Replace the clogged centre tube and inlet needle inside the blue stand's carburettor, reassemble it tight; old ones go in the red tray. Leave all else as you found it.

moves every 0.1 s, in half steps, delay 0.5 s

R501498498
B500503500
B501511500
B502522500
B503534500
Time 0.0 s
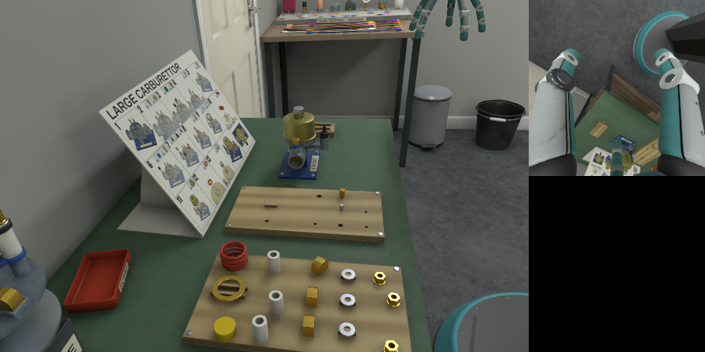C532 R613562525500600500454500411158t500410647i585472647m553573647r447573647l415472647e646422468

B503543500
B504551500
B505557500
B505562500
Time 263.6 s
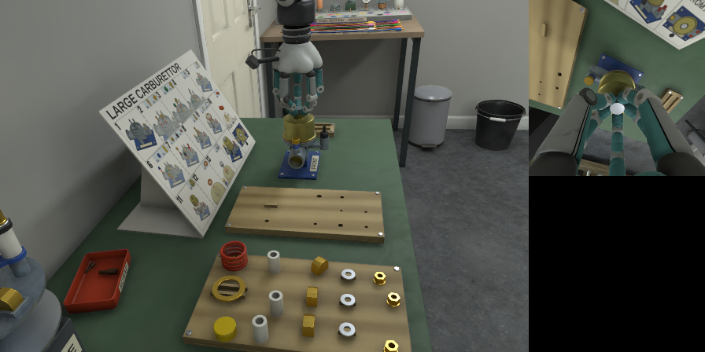C532 R513587464500600500564500577018t500484646i515492646m512512646r491514645l484496646e579479400

R503498499500458500500t500495500i506500500m502504500r496504500l495498500
R503498499500442500500t500494501i506500500m502505501l494497501
R503498499500430500500t500496501m501504501r497502501l496498501
R503498499500428500500t500499500m500502500
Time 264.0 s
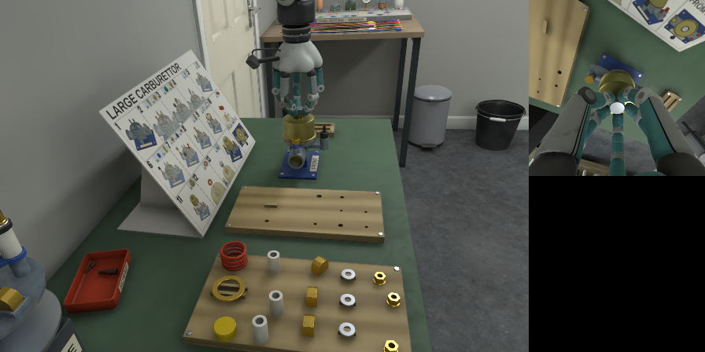C532 R513587464500600500560500580022t500481646i517491647m513514647r490516646l482496646e579479400

R501498498500454500500i501501500
R501498498500484500500
hold
hold
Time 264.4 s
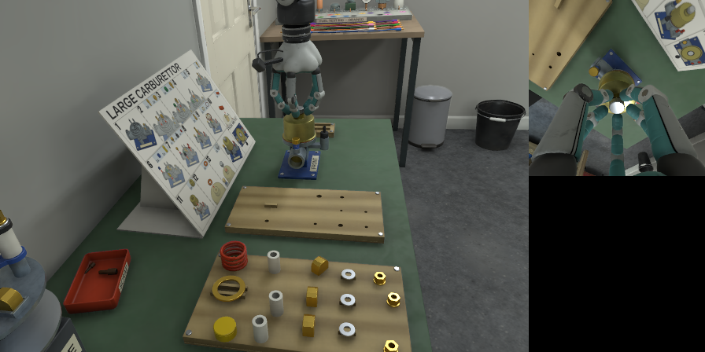C532 R513587464500600500528500596031t500476646i522492646m515518646r487519646l477493646e579479400

R503500499t500502500i497501500m498498500r501498500l503501500
Rt500504500i496501500m497497500r502497500l504501500
R503500499500502500500i495501500m497497500r502497500l504501500
Rt500504500i495501500m497496500r502497500l505501500
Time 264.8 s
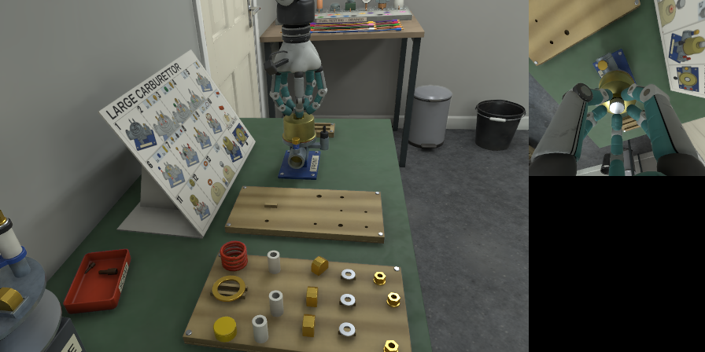C532 R513586464500600500500500600032t500476646i523493646m515519646r486520646l477493646e579479400

Rt500504500i495501500m497496500r503497500l505501500
Rt500504500i495502500m497496500r503497500l505501500
R503498499500502500500t500499500i500500499m500500499r503496500l505502500
Rt500504498i492503496m495493496r504495497l507502496
Rt500516491i477508485m486481485r512482486l521507485
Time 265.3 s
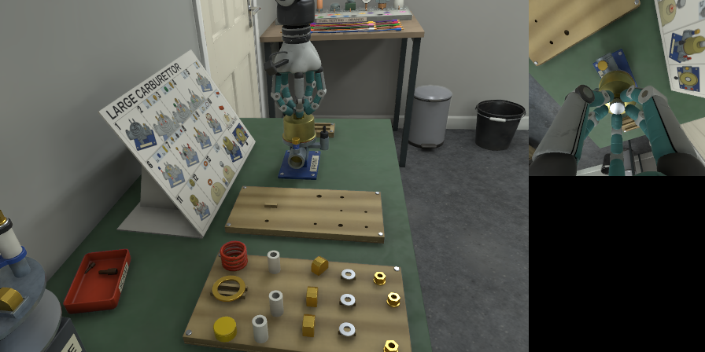C532 R513587464500600500501500600026t500479646i520493647m512517646r487517646l480494646e579479400

Rt500521487i470510479m481475479r516477480l527509479
Rm482476480r515478482
R503496499500504500500t500519488r515479482l526508481
R503496499500512500500t500520487i470509478m482475479r516477480l528508479
